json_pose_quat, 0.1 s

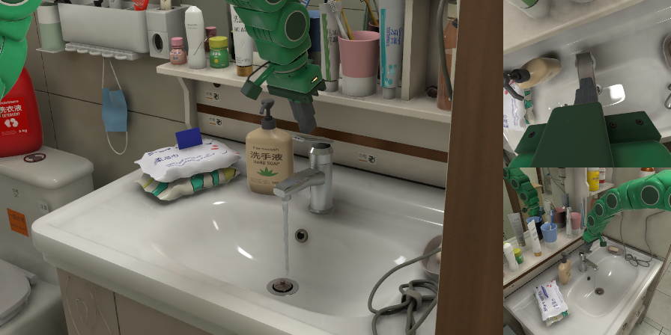R 789 -111 979, 34 -5 -94, -14 -99 1, 0. Camera -222 -744 1416, 73 55 -40, 59 -81 -4
{"arm": {"position": [0.789, -0.111, 0.979], "rotation": [0.016, 0.983, -0.069, 0.172], "gripper": 0.000}}

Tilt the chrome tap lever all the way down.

{"arm": {"position": [0.786, -0.111, 0.964], "rotation": [0.016, 0.982, -0.068, 0.175]}}
